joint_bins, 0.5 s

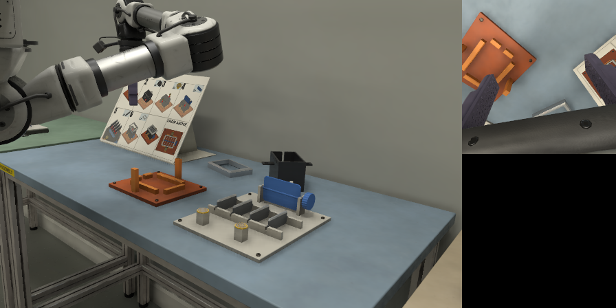R joints 34 107 -74 104 -70 100 -66, 668 171 213, 1 0 -100, 63 78 1, 98. Torso joints 563. Base. Camera -67 -678 346, 79 56 -25, 58 -81 4

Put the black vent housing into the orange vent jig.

156 127 121 115 123 126 156 226 128 128 128 128
